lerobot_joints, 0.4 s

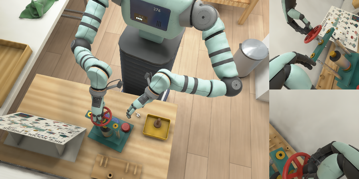R joints 59 14 -32 88 61 -116 76, 553 -14 349, 1 -3 -100, 98 19 0, 20, tips 13 19 105, 20 52 106, 5 53 105. L joints 47 53 -54 125 52 -78 76, 452 105 284, 18 -8 -98, -88 42 -20, 72, tips 13 3 105, 20 -82 105, 6 -82 105. Torso joints 356. Base. Camera 768 227 1164, -42 -17 -89, -41 91 1
{"right_j1.pos": 59.4, "right_j2.pos": 13.8, "right_j3.pos": -31.9, "right_j4.pos": 88.3, "right_j5.pos": 61.5, "right_j6.pos": -116.3, "right_j7.pos": 76.3, "right_grip.pos": 25, "right_thumb_x.pos": 12.7, "right_thumb_y.pos": 19.0, "right_thumb_z.pos": 104.7, "right_index_x.pos": 19.6, "right_index_y.pos": 51.6, "right_index_z.pos": 105.5, "right_middle_x.pos": 4.8, "right_middle_y.pos": 52.5, "right_middle_z.pos": 105.0, "left_j1.pos": 46.7, "left_j2.pos": 52.8, "left_j3.pos": -53.6, "left_j4.pos": 124.9, "left_j5.pos": 51.9, "left_j6.pos": -77.8, "left_j7.pos": 75.9, "left_grip.pos": 90, "left_thumb_x.pos": 12.9, "left_thumb_y.pos": 3.2, "left_thumb_z.pos": 104.7, "left_index_x.pos": 20.4, "left_index_y.pos": -81.5, "left_index_z.pos": 105.5, "left_middle_x.pos": 5.6, "left_middle_y.pos": -81.8, "left_middle_z.pos": 105.1, "t1.pos": 356.2, "forward.pos": 0.0, "left.pos": 0.0, "turn_left.pos": 0.0}

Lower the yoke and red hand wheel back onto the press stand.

{"right_j1.pos": 59.4, "right_j2.pos": 13.2, "right_j3.pos": -32.4, "right_j4.pos": 87.6, "right_j5.pos": 60.5, "right_j6.pos": -115.3, "right_j7.pos": 76.2, "right_grip.pos": 6, "right_thumb_x.pos": 13.6, "right_thumb_y.pos": 36.3, "right_thumb_z.pos": 100.4, "right_index_x.pos": 18.4, "right_index_y.pos": 42.7, "right_index_z.pos": 102.1, "right_middle_x.pos": 4.7, "right_middle_y.pos": 44.5, "right_middle_z.pos": 101.1, "left_j1.pos": 46.7, "left_j2.pos": 52.8, "left_j3.pos": -53.6, "left_j4.pos": 125.0, "left_j5.pos": 51.8, "left_j6.pos": -77.9, "left_j7.pos": 76.0, "left_grip.pos": 90, "left_thumb_x.pos": 13.0, "left_thumb_y.pos": 3.1, "left_thumb_z.pos": 104.7, "left_index_x.pos": 20.3, "left_index_y.pos": -81.2, "left_index_z.pos": 105.4, "left_middle_x.pos": 5.6, "left_middle_y.pos": -82.0, "left_middle_z.pos": 105.1, "t1.pos": 356.4, "forward.pos": 0.1, "left.pos": 0.1, "turn_left.pos": 0.0}
